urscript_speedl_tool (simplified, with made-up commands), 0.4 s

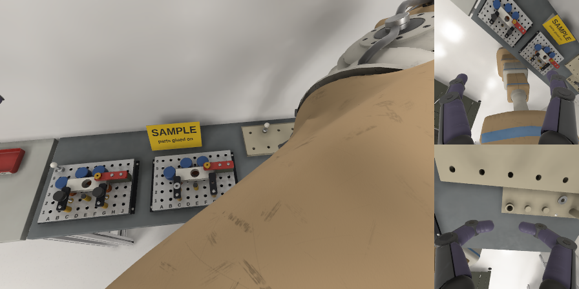R 269 624 327, 1 100 0, 99 -1 15, 36, tips 0 -27 130, 0 26 130. L -345 196 129, 0 100 0, 66 0 75, 126, tips 0 75 146, 0 -74 147. Base. Head -49 60. Camera 723, 0 87 50, 100 0 0

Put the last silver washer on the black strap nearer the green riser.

right: speedl(in_tool([0.034, 0.258, 0.037, 0.01, 0.00, -0.05]), a=5)
right: rq_move(181)
right: set_thumb([0.000, 0.000, 0.000])
right: set_index([0.000, 0.000, 0.000])
left: speedl(in_tool([0.000, 0.000, 0.000, 0.00, 0.00, 0.00]), a=5)
left: rq_move(0)
left: set_thumb([0.000, 0.000, 0.000])
left: set_index([0.000, 0.000, 0.000])
set_base([0.000, 0.000, 0.000])
set_head([0.00, 0.00])
